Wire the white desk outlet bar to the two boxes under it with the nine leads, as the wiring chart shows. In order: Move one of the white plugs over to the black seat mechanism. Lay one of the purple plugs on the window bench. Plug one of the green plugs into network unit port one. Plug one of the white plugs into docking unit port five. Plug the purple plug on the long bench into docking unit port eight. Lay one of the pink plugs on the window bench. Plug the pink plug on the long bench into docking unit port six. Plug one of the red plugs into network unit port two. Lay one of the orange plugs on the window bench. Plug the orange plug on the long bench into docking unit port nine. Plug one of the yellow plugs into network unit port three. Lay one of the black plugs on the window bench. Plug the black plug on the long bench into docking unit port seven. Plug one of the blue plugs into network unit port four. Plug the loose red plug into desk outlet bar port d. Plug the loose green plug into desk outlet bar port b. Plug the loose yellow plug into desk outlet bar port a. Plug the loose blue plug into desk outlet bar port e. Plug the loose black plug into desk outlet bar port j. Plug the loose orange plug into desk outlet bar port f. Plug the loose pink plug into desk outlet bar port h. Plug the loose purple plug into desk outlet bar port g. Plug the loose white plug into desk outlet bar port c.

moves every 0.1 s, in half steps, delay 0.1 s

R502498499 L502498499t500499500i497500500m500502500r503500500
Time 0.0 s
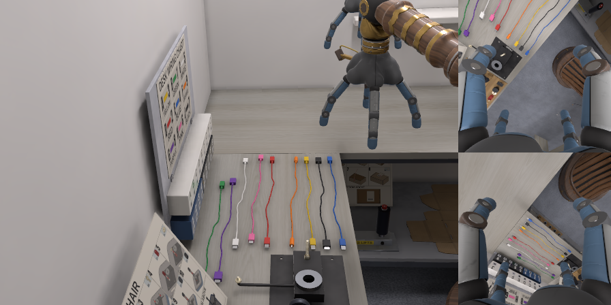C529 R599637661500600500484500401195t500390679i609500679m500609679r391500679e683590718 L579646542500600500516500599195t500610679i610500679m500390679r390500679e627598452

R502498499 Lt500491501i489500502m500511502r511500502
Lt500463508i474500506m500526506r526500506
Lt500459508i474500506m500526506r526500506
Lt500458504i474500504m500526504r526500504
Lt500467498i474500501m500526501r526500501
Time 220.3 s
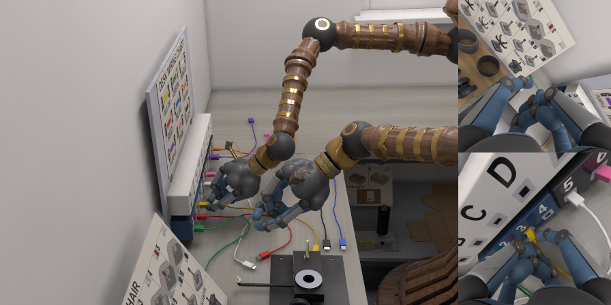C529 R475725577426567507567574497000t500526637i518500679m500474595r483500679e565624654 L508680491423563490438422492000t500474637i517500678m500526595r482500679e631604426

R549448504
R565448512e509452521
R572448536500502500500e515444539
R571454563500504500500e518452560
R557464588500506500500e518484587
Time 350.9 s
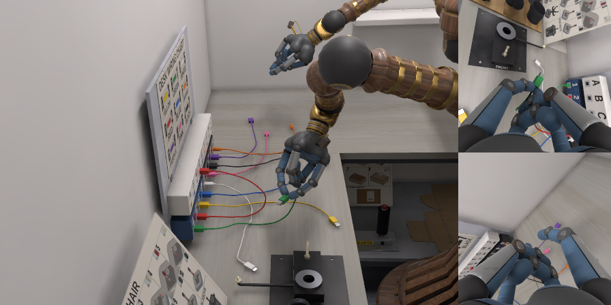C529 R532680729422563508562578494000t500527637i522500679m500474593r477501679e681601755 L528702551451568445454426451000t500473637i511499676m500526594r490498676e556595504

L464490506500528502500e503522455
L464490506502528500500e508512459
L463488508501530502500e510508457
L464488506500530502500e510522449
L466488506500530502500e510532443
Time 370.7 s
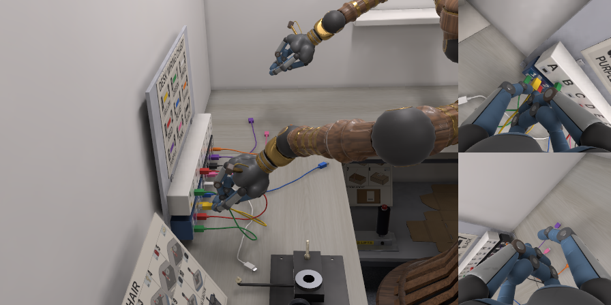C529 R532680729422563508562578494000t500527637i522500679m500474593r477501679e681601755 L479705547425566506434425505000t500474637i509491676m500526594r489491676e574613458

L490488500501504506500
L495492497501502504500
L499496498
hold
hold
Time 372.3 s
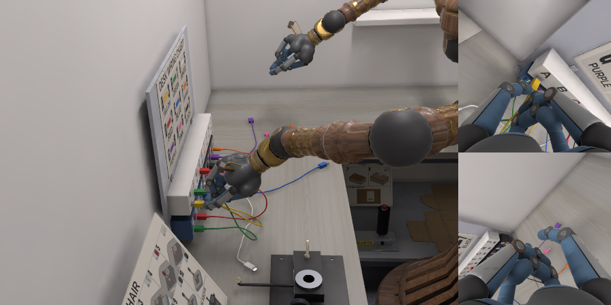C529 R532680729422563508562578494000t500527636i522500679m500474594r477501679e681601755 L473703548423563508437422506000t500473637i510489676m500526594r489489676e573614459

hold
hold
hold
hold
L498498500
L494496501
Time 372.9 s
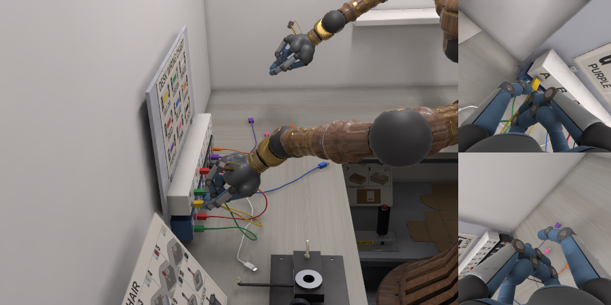C529 R532680729422563508562578494000t500527637i522500679m500474593r477501679e681601755 L473703548423563508437422506000t500473637i509489676m500526594r489489676e573614459

L485494501
L479492501
L475492500
L471492499500500502500
L476492498i480508487r520507487
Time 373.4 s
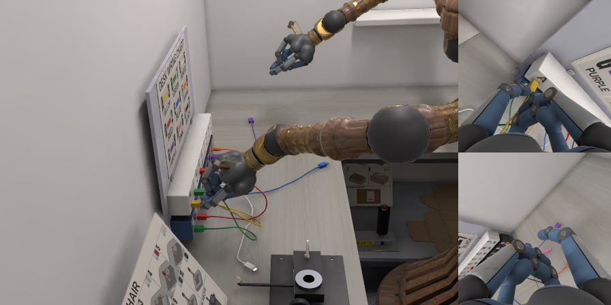C529 R532679729422563508562578494000t500527637i522500679m500474593r477501679e681601755 L470701548423564508437423506000t500474637i510482675m500526594r489483675e572613461

L478494499i480509487
L480496499
L482498498r520511488
L490502498
L499506498
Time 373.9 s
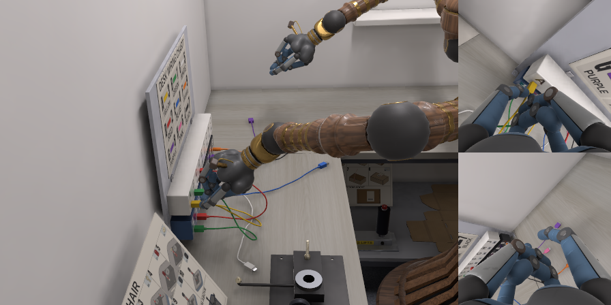C529 R532680729422563508562578494000t500527637i522500679m500474593r477501679e680601755 L469701548424564508436423506000t500473637i510481675m500526594r489481675e571612461

L507510498
L509510498
L507506498
hold
hold
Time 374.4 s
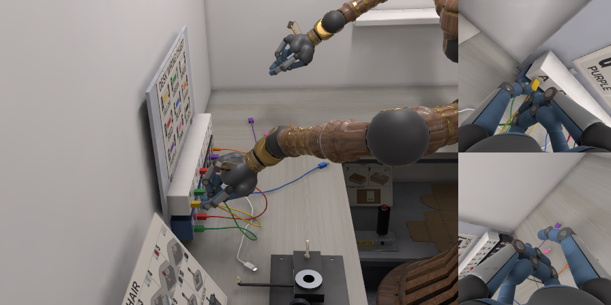C529 R532680729422563508562578494000t500527637i522500679m500474593r477501679e681601755 L471703548423563508437422506000t500473637i510489676m500526594r489489676e572614460

Li502501498r498501498
Li511500501r489500501
Li511500501r489500501
Li511500500r489500500
Li503505502r498505502
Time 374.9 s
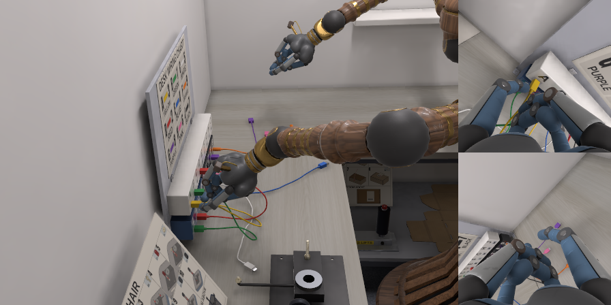C529 R532680729422563508562578494000t500527636i522500679m500474593r477501679e681601755 L471703548423563508437422506000t500473637i520489676m500526594r479489676e572614460

Li498508502r502507502
Li496508502r505508502
Li497506501r504505501
Lr502503501
Li499502501r501502501
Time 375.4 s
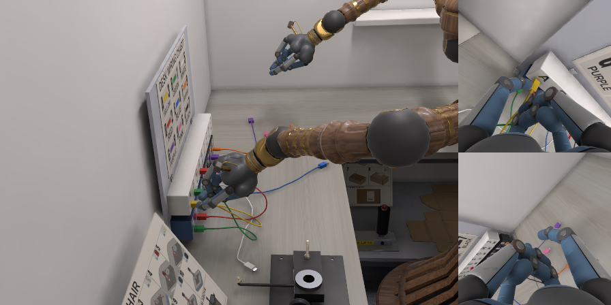C529 R532680729422563508562578494000t500527637i522500679m500474593r477501679e681601755 L471703548423563508437422506000t500473637i518499679m500526593r482499679e572614460

hold
hold
L511484498
R503498497 L523468497
R504500491500506500500 L541458493
R507504481500512500500 L556454489500498500500
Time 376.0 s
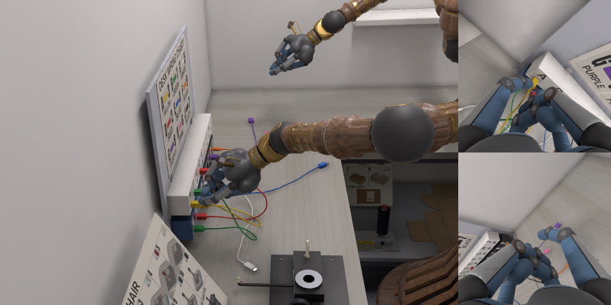C529 R533680728423563509562578492000t500527637i522500679m500474593r477501679e681602755 L475697547423563508438422506000t500473637i517500679m500526594r483500679e575610458

R511508464500522498500 L572452476500492500500e535450482
R512510449500532498500 L580456460500486500500e543474467
R514512444500538500500 L573460437500478500500e548502454
R515514440500538500500 L561466420500472498500e547498460
R515514440500540498500 L547470415500468498500e540508462
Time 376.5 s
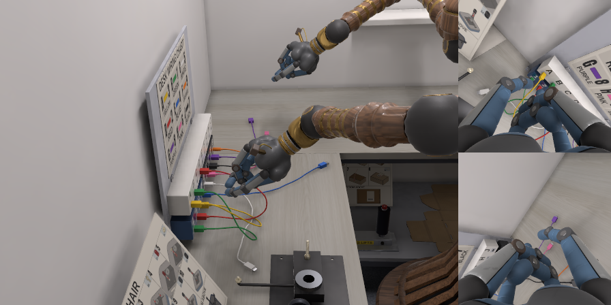C529 R536683717428563530558577475000t500527637i522500679m500474593r477501679e666613758 L494686534422563496437422496000t500473637i517500679m500526593r483500679e588603448

R515514440500540498500 L539474415500466500500e533522465
R513514439500540498500 L534480418500468500500e531512473
R513514439500540498500 L531480425498472500500
R514514442501540496500 L523482446498478500500
R514516442501540496500e363504438 L516490467498486500500
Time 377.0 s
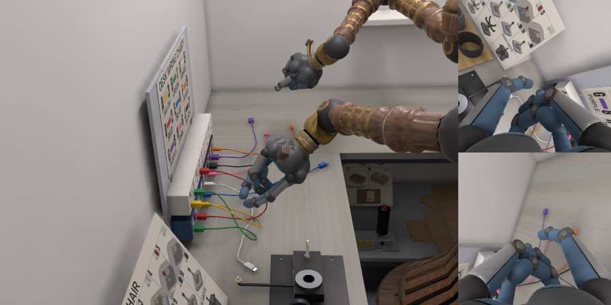C529 R540687702444564552546577455000t500527637i522500679m500474593r477501679e633618750 L503680513426563476440422480000t500473637i517500679m500526594r483500679e598604440

R514516442500542498500e367474422 L508496485500492500500
R514514442500542498500e377456412 L502498492
R514512444500540498500e389456405
R514512444500540498500e401464406
R513514446499540498500e414470407
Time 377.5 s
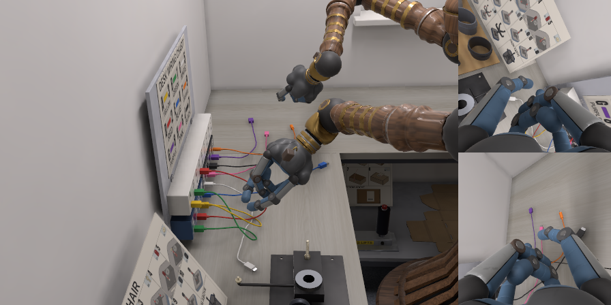C529 R544692686467565569526576441000t500527637i522500679m500474593r477501679e603609728 L504680511427563473441422478000t500473637i517500679m500526593r483500679e598603440

R513514446499540498500e424472407 L503498503
R511514445499540498500e432468405
R511514445499540498500e442470408
R513512448496540499500e452484418
R513514448496540499500e458508436
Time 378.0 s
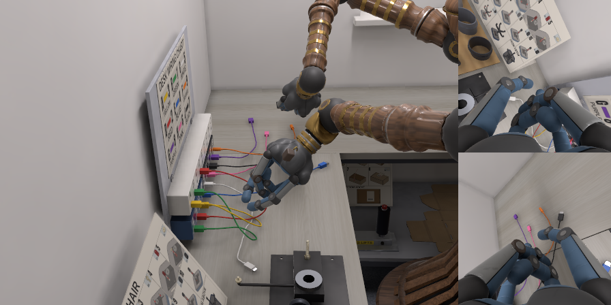C529 R548697670498566575501575434000t500527637i522500679m500474593r477501679e586601704 L504680511427563473441423478000t500473637i517500679m500526593r483500679e598603440

R512514449498538500500e462506435
R512516451498538500500e468506439
R512514449498538500500e470524454
R514514450498538500500e474518455
R514516452498538501500e477506449
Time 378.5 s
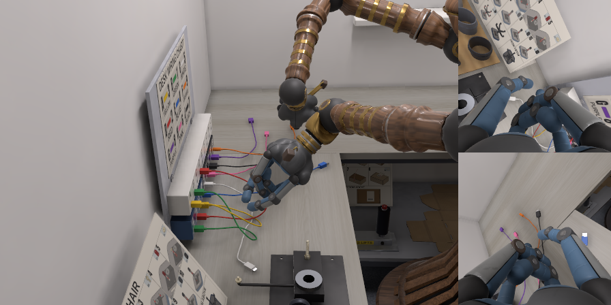C529 R552701656525566571477575438000t500527636i522500679m500474593r477501679e577604689 L504680511427563473441422478000t500473636i517500679m500526594r483500679e598603440

R512514451498540501500e481514460
R512514451496540501500e482530473
R513516454498538501500e483534477
R513518454498538500500e484538482
R515526454498536500500e483544484
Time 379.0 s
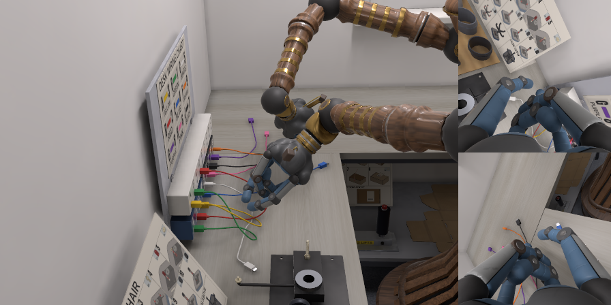C529 R555705643546567558457574448000t500527637i522500679m500474593r477501679e573610681 L504680511427563473441422478000t500473637i517500679m500526593r483500679e598603440

R513546462498532501500e485548486
R511566472498524501500e485554486
R506578485498514501500e486564490
R503576495500506502500e488558489
R502560499e492546490
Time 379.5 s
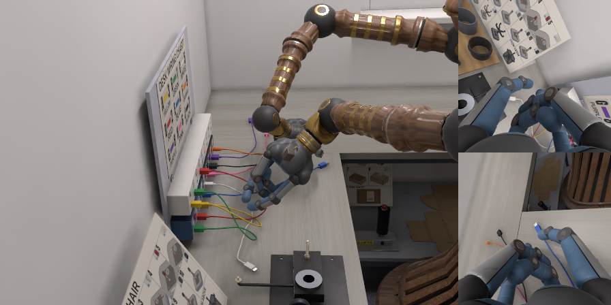C529 R557723635556568548448573457000t500527636i522500679m500474593r477501679e569624678 L504680511427563473441423478000t500473636i517500679m500526594r483500679e598603440

R502536500e496528493
R503516503e497514495
Re499504498
hold
hold
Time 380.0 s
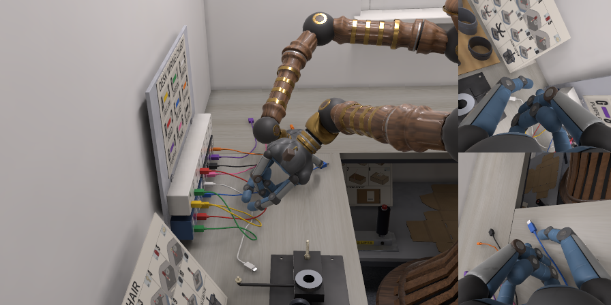C529 R558728635556568548447573457000t500527637i522500679m500474593r477501679e569627677 L504680511427563473441423478000t500473637i517500679m500526593r483500679e598603440

hold
R502498500
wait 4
R501500502 L503496503
R502500507 L503496505
hold
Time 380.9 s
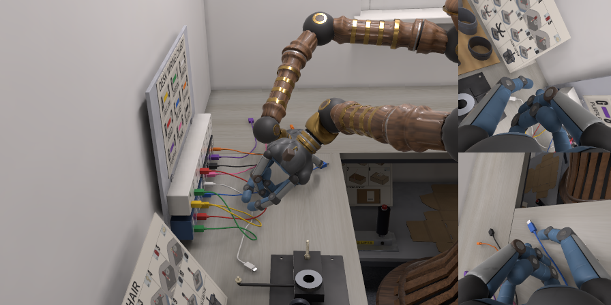C529 R557728635555568548447573457000t500527637i522500679m500474593r477501679e569627678 L504680511427563473441422478000t500473637i517500679m500526593r483500679e598603440

hold
hold
Ri495500500r505499500
hold
Rr505500500
hold
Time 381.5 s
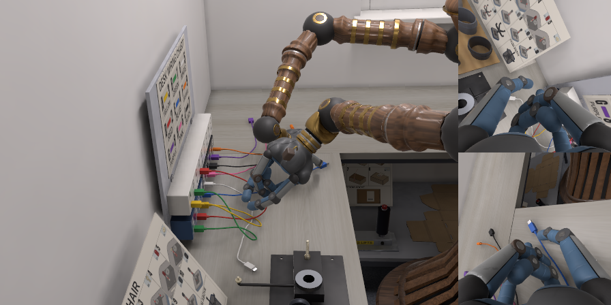C529 R558728636555568548447573457000t500527637i518500679m500474593r482500679e569627678 L504680511427563473441423478000t500473637i517500679m500526593r483500679e598603440

hold
hold
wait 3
R508506508498504500500
R513514515498506500500
R519522523500508500500
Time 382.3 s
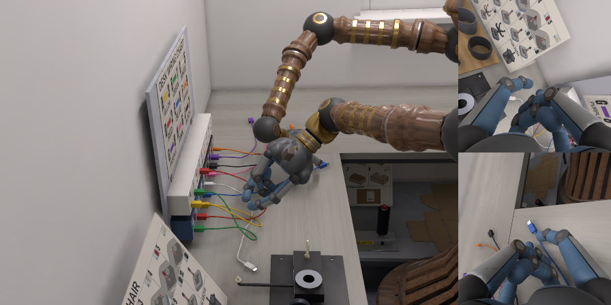C529 R559730637557568546447573457000t500527637i517500679m500474593r483500679e569628680 L504680511427563473441423478000t500473637i517500679m500526594r483500679e598603440

R522526526500510500500
R518528521e504514515
R510524511
R509518506
R509514506
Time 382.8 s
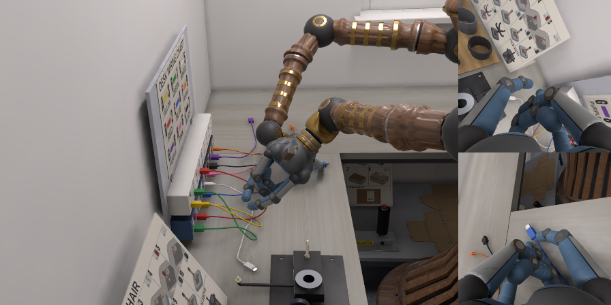C529 R562737641559568543445573460000t500527637i517500679m500474593r483500679e570631684 L504680511427563473441423478000t500473637i517500679m500526593r483500679e598603440

R507516506
R505518503r499502500
R503516503i503505502r497505502
Ri505510503r495511502
R505512505i507516504r493517503
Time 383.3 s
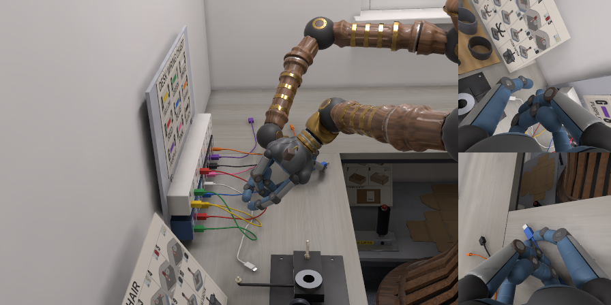C529 R563738641559568544445573460000t500527637i515495677m500474593r485495678e570633684 L504680511427563473441422478000t500473637i517500679m500526593r483500679e598603440

Ri509518505r491518504
Ri512518506r489518505
hold
Ri486503494r515503494
R503516505497500503500i478504486r522504486
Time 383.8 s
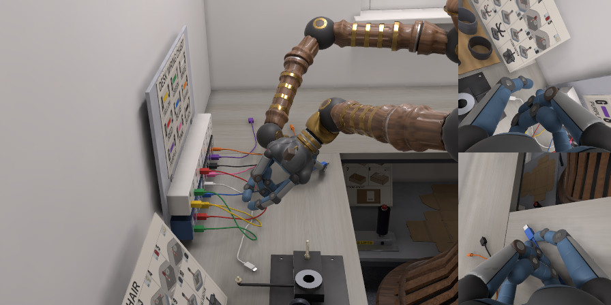C529 R563738642560568544445574460000t500527637i514497678m500474594r485497678e570633684 L504680511427563473441422478000t500473637i517500679m500526593r483500679e597603440

hold
Ri482506487
Rr517506488
hold
hold
hold
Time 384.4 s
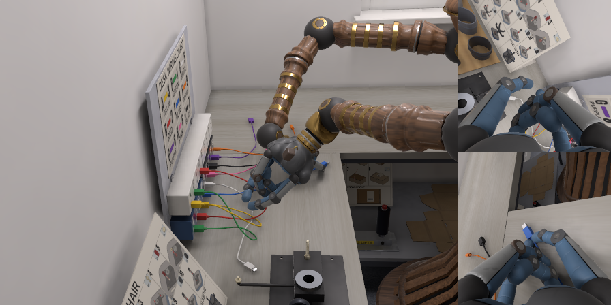C529 R563738642559568543445573460000t500527637i510495676m500474593r489495676e570633684 L504680511427563473441422478000t500473637i517500679m500526593r483500679e598603440

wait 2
R505508505
R507504506
R510498509
R512494509
R512490509
R511488507
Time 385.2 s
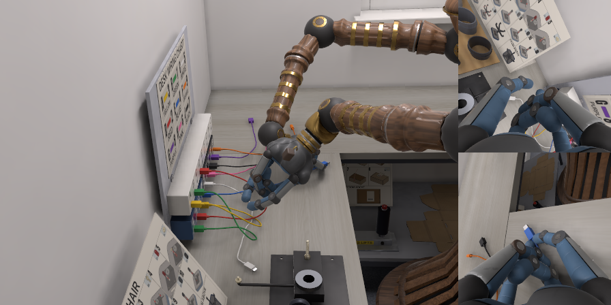C529 R564737643559569543445573459000t500527637i510500676m500474594r489500676e571631686 L504680511427563473441423478000t500473637i517500679m500526593r483500679e598603440

R502482499500496500500e497488489
R494474490500488500500i481500487e492480473
R485462478500478498500i481501486
R479454468502470499500i480501486
R479460468502466500500i480502486
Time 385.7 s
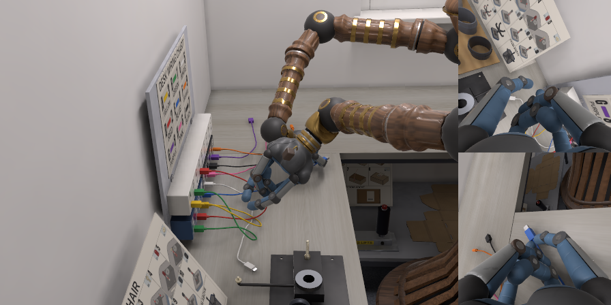C529 R562730640554568550450573453000t500527637i510501676m500474594r489501676e569625680 L504680511427563473441423478000t500473636i517500679m500526593r483500679e598603440

R486470474502468499500
R491478479502470499500i480501485
R491480479502470500500e493484459
R491480479502470500500e494482457
R491480479502470499500e495488462
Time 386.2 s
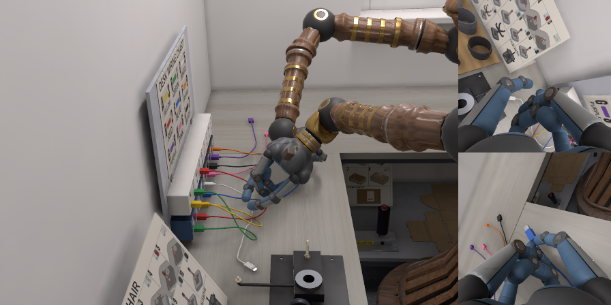C529 R557723633537567565466574442000t500527637i510502675m500474593r488502676e567620669 L504680511427563473441422478000t500473637i517500679m500526593r483500679e598603440

R493482480500472498500e496490466
R493480480500472500500e497486468
R490480481502470500500e499486471
R492482482502470500500e499486469
R493480480502472500500
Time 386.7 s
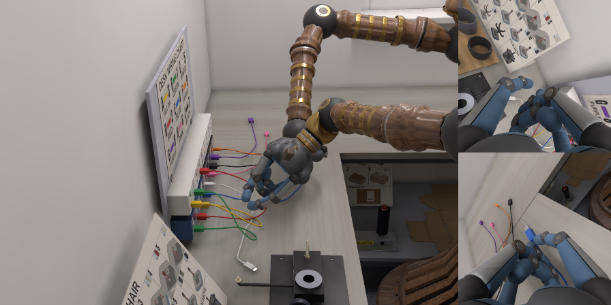C529 R554718628518566573484575436000t500527637i510502675m500474594r488502676e567616661 L504680511427563473441423478000t500473636i517500679m500526594r483500679e598603440

R491480479502472500500
R492482482502472500500
R492480482502470500500
R492480482502470500500
R492480482502472500500e504476483
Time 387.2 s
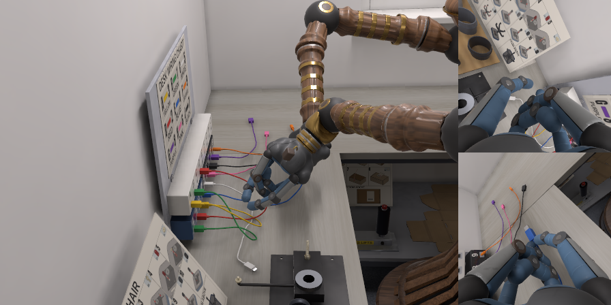C529 R550712622497564576502577436000t500526636i510502675m500474594r488502676e568611655 L504680511427563473441423478000t500473637i517500679m500526593r483500679e598603440

R492482482500472500500e505476481
R492480482502470500500
R488478483502468500500
R483478484500466500500
R475478484500466502500
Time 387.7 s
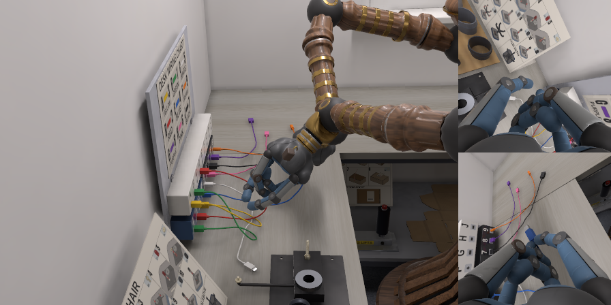C529 R546707617475563573521577440000t500527637i510502675m500474593r488502676e569604652 L504680511427563473441423478000t500473636i517500679m500526594r483500679e598603440

R467480484500464502500e510470502
R462482487500464500500
R457482490500466500500
R457484492498468500500e503496532
R458486494498470500500e500510543
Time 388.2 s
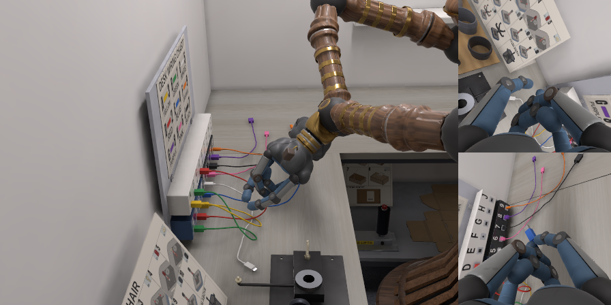C529 R533702612451564560541577451000t500527637i510502675m500474594r488502676e571598656 L504680511427563473441423478000t500473637i517500679m500526593r483500679e598603440

R458488496498470500500e502508544
R456488493498470500500e502508544
R456486493498470501500e500516549
R458486494498470501500e500526558
R458486496498470500500e502528558
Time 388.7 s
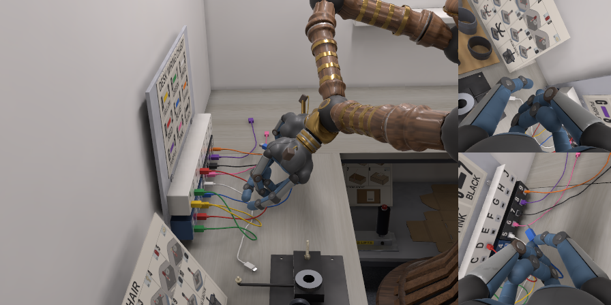C529 R521699609439565545552576462000t500527637i510502675m500474594r488502676e572601669 L504680511427563473441423478000t500473637i517500679m500526594r483500679e598603440

R456488495498470500500e506516551
R456486495498470501500e507516547
R456486493498470500500e508524553
R456488493498470500500e509518547
R456488495498470500500
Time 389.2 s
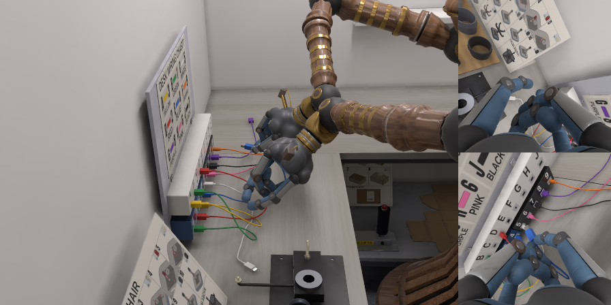C529 R508695607430566527562575477000t500527637i510502675m500474594r488502676e574605682 L504680511427563473441423478000t500473637i517500679m500526593r483500679e598603440

R456488495498472500500
R453492497498472501500
R455500497498476500500
R461510501498482500500
R467520502498490500500
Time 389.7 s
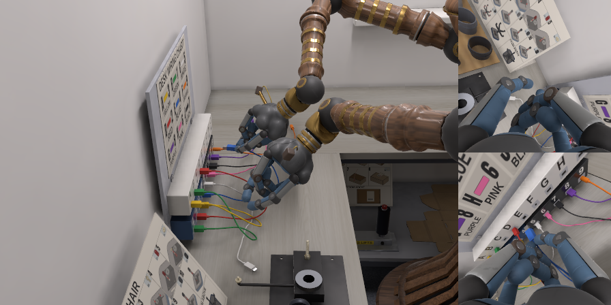C529 R495694604426566509566575493000t500527637i510502675m500474594r488502676e577606690 L504680511427563473441422478000t500473637i517500679m500526593r483500679e598603440

R470528503
R473528502
R477528503e490524491
R481526504e492520492
R483520504
